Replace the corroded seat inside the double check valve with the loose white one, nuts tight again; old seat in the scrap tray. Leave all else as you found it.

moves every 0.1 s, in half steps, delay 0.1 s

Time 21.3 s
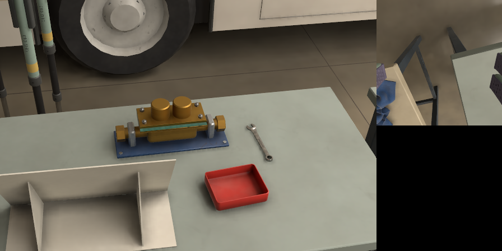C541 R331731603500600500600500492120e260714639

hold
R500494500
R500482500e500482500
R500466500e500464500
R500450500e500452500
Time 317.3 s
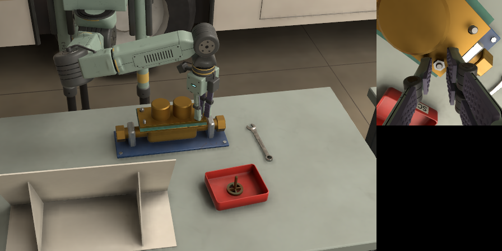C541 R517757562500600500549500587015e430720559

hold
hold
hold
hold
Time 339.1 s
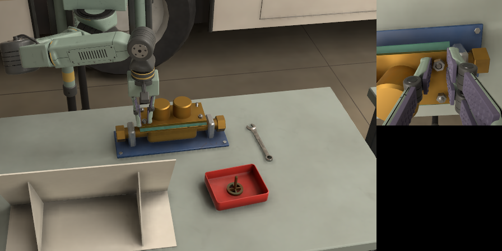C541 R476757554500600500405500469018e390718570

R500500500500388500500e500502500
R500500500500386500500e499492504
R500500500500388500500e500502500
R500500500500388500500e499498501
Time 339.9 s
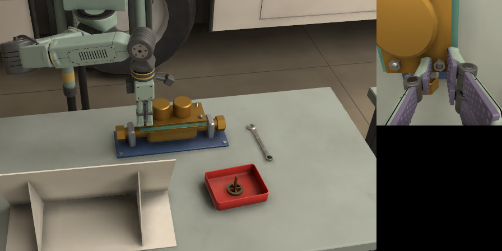C541 R476757554500600500535500406018e390719570

R500500500500388500500e500498500
R500500500500388500500e499492504
R500500500500386500500e501502499
R500500500500388500500e500500500
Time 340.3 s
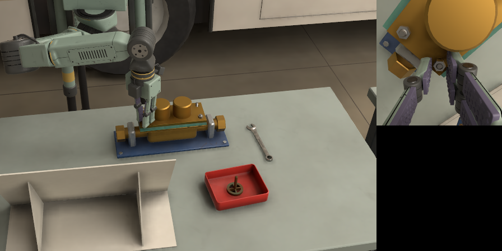C541 R476757554500600500592500460018e390718570

R500500500500388500500e503504497
R500500500500388500500e500500500
R500500500500388500500e500494503
R500500500500388500500e501496501
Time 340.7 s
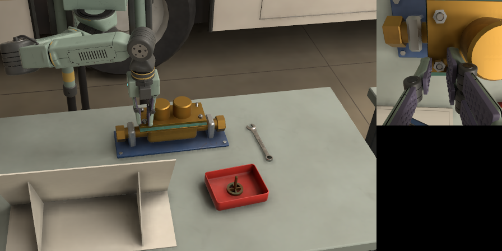C541 R476757554500600500592500539018e390718570

R500500500500396500489
R500500500500434500500
R500500500500472500500
R500500500
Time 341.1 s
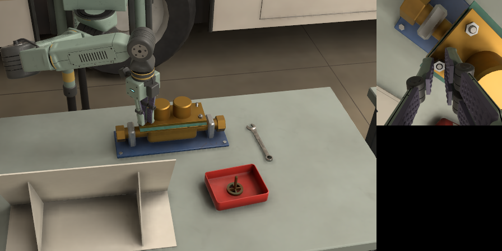C541 R476757554500600500562500579012e391721569

hold
hold
hold
hold
R500500500500544500500
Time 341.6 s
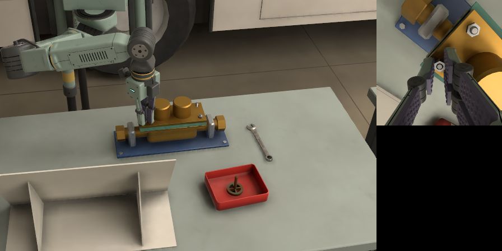C541 R476757554500600500562500579011e391721569

R500500500500590500500
R500500500500612500500e492448526
R500500500500614500500
R500500500500614500500e497466517
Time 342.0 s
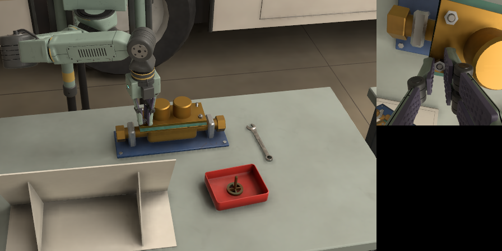C541 R476757554500600500598500520011e389712573

R500500500500612500500e500482508
R500500500500614500500e500494503
R500500500500612500500e501494504
R500500500500614500500e501504499
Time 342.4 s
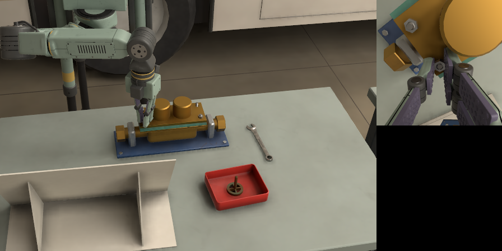C541 R476757554500600500582500442011e389710575

R500500500500610500500e501502499
R501500499500612500500e500502497
R500500500500614500500e500504497
R500500500500612500500e501498501
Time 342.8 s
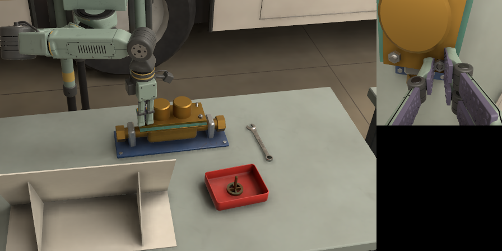C541 R476757554500600500516500401011e389710574

R499500499500612500500e500496503
R499500499500614500500e501492504
R499500499500614500500e501502499
R499500499500614500500e501502499
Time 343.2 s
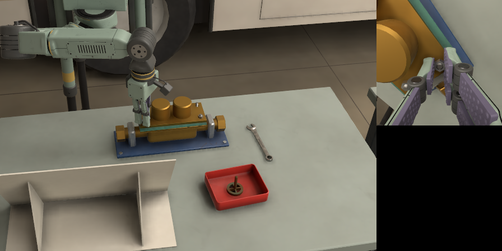C541 R476757554500600500439500421011e389710575

R499498499500610500500e501502499
R499498499500614500500e501502499
R499498499500612500500e503498500
R499498499500614500500e503504497
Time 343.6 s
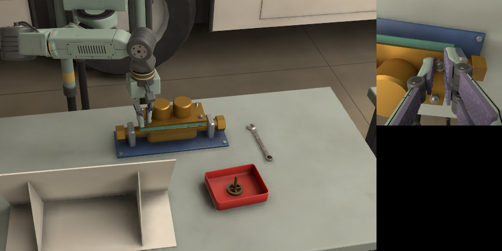C541 R476757554501600500401501487011e389710574

R499498499501614501500e500494503
R497498500501612501500e503498500
R499498501499612501500e501496501
R499498501499610501500e501502499
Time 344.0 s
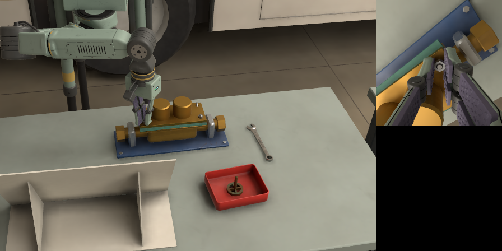C541 R476757554500600500422500563011e389710575

R499498501500600500500
R499498501500568500500
R499498501500530500510
R499498501501510501507
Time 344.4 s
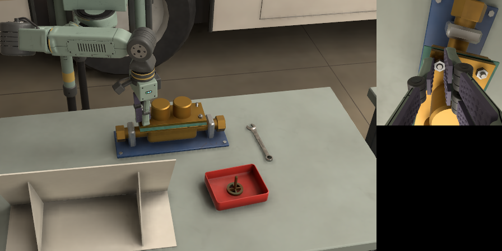C541 R476757554500600499462501593011e389707576

hold
R500500500
R501502499500492500500
R500500500500454500500e498528484
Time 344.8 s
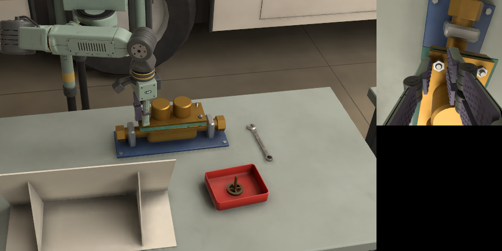C541 R476757554500600500462500592018e390707576

R500500500500414500500
R500500500500390500500
R500500500500386500500
R500500500500386500500e504532484
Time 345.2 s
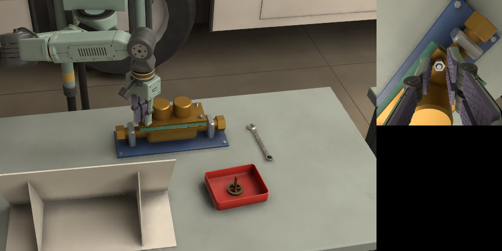C541 R476757554500600500412500547018e390716571

R500502500500386500500e503518491
R500500500500390500500e501502499
R500500500500388500500e501502499
R500500500500386500500e500500500
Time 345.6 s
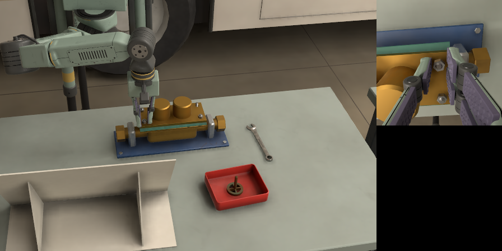C541 R476757554500600500405500469018e390718570

R500500500500388500500e501502499
R500500500500388500500e499492504
R500500500500388500500e500500500
R500500500500388500500e499498501
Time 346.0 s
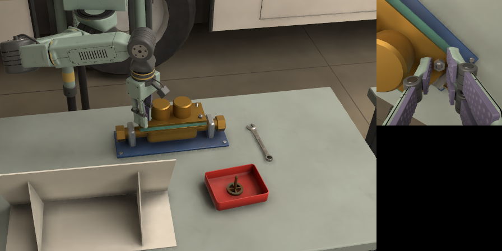C541 R476757554500600500457500410018e390718570

R500500500500388500500e501508496
R500500500500390500500e499498501
R500500500500388500500e500506497
R500500500500390500500e499498501
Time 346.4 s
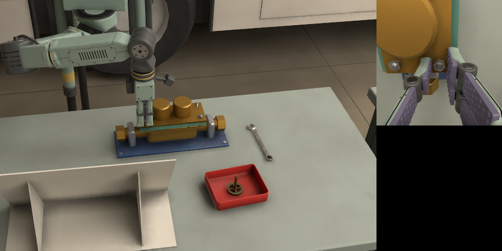C541 R476757554500600500534500406018e390718570

R500500500500386500500e500500500
R500500500500386500500e499492504
R500500500500388500500e501502499
R500500500500386500500e500498500
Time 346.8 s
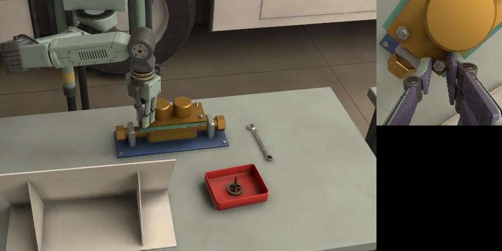C541 R476757554500600500592500460018e390718570

R500500500500386500500e499504499
R500500500500386500500e500500500
R500500500500388500500e503506497
R500500500500388500500e499498501
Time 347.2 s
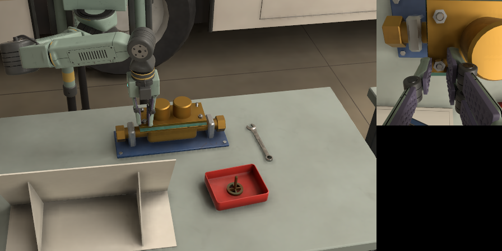C541 R476757554500600500593500538018e390719570

R500500500500392500489
R500500500500430500500
R500500500500472500500
R500500500
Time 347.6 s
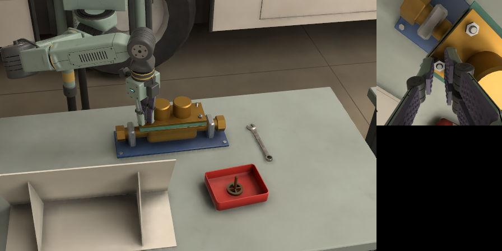C541 R476757554500600500562500579012e391721569

hold
R500500500500500500495
hold
R500500500500508500500
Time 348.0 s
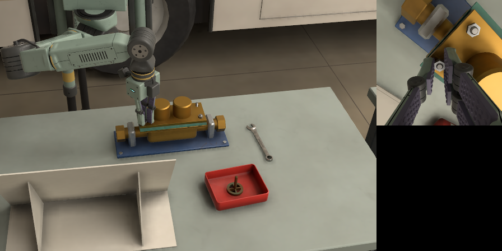C541 R476757554500600500561500579011e391721569

R500500500500546500500
R500500500500586500500e493460518
R500500500500606500500
R500500500500612500500
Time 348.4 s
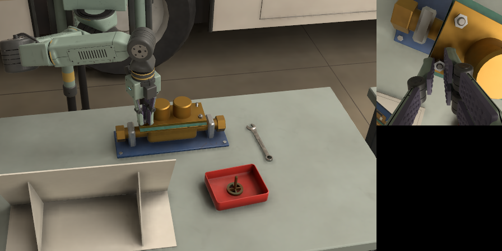C541 R476757554500600500592500539011e390715572

R500500500500612500500e497468517
R500500500500612500500e499482510
R500500500500614500500e500500500
R500500500500614500500e500494503
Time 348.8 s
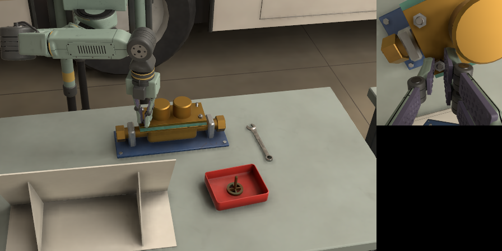C541 R476757554500600500592500461011e389710574

R500500500500614500500e500500500
R500500500500612500500e501498501
R501500499500614500500e501502499
R500500500500612500500e501504499
